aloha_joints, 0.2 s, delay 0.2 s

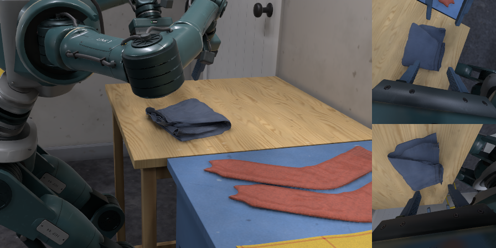R joints 92 70 -75 126 -57 81 -45, 321 -173 940, -12 50 -86, -97 -23 0, 68. L joints 102 30 -83 130 -85 64 24, 298 -38 941, 8 -51 -86, -99 -17 1, 68. Torso joints 263. Base. Camera 13 -1221 1212, 28 90 -34, 96 -29 2
[1.777, 0.516, -1.447, 2.270, -1.486, 1.123, 0.415, 0.61, 1.599, 1.218, -1.303, 2.207, -1.003, 1.416, -0.779, 0.62, 0.263, 0.000, 0.000, 0.000]

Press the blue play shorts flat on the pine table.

[1.807, 0.524, -1.425, 2.232, -1.454, 1.162, 0.361, 0.61, 1.624, 1.201, -1.281, 2.153, -1.008, 1.449, -0.791, 0.62, 0.263, 0.000, 0.000, -0.001]
